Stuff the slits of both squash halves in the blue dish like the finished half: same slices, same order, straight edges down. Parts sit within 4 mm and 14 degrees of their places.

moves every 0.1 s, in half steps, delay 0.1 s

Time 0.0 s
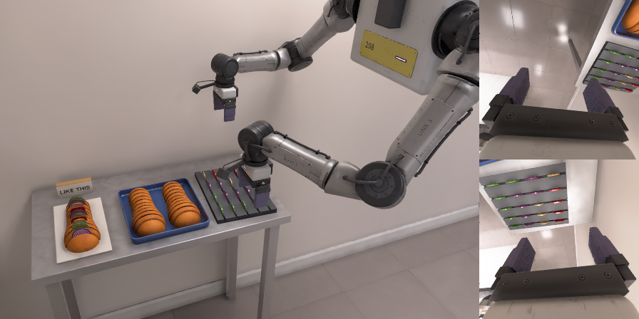C531 R491660595500600500461500592094e558616640 L515669484500600500461500592094e582627438

hold
B500500504
B500500515
B500500530
B500500546
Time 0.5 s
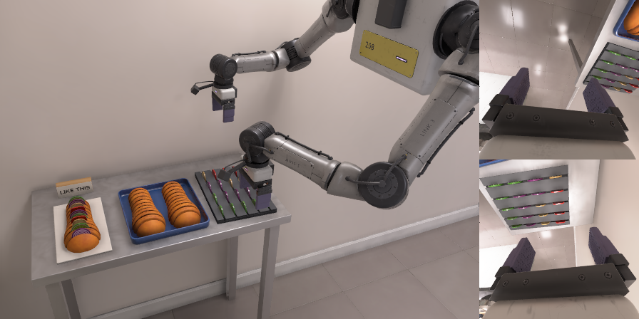C531 R488660590500600500457500590094e554616638 L516669480500600500457500590094e586627437

B500500558
B500500567
B500500573
B500500575
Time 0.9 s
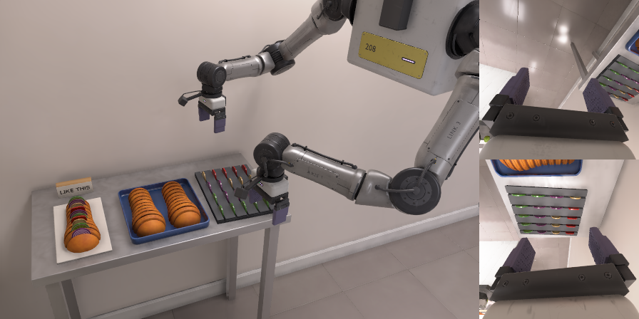C531 R480660568500600500444500583094e540616628 L525669464500600500444500583094e598627433

B500500574
B500500570
B500500562
B500500550
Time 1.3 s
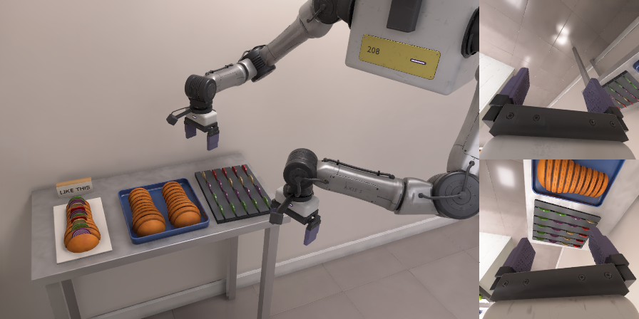C531 R474660538500600500428500569094e520616609 L540669446500600500427500569094e619627431

B500500537
B500500522
hold
hold
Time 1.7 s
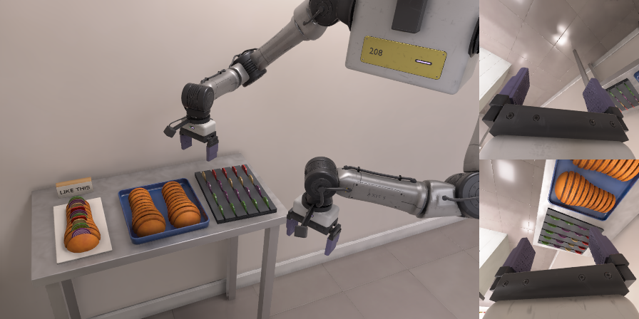C531 R474660524500600500421500562094e511616597 L549669438500600500421500562094e630627432

hold
hold
hold
R500502500 L500502500
R500510500e500510500 L500510500e500510500
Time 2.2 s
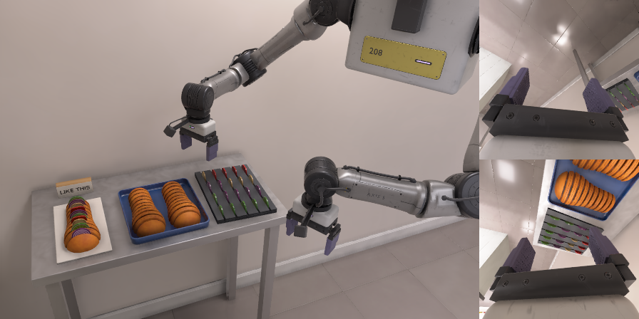C531 R474660525500600500422500562094e511616597 L548669439500600500421500562094e630627432

R500524500e500524500 L500524500e500524500
R500538500e500538500 L501538502e500538500
R500548500e502544499 L500548500e501544502
R500554500e502546499 L500554500e500546503
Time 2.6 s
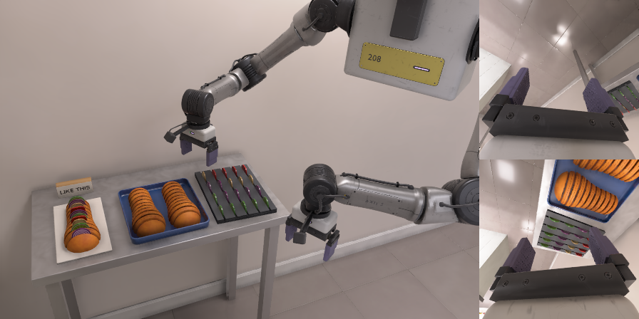C531 R474668525500600500422500562094e511623597 L548677439500600500421500562094e630633432

R500550500e502544499 L500548500e501544502
R500544500e500542500 L500542500e500542500
R500540500e500542500 L500540500e500542500
R500540500e500542500 L500542500e500542500
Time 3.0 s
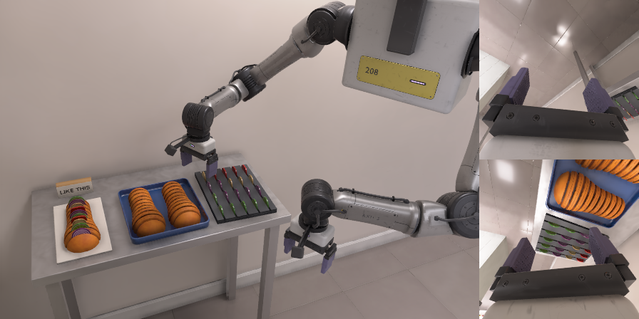C531 R474678525500600500422500562094e512632597 L548686439500600500421500562094e630642432

R501540502e500542500 L500542500e500542500
R500540500e500542500 L500540500e500542500
R500542500e500542500 L500542500e500542500
R500542500e500542500 L500542500e500542500
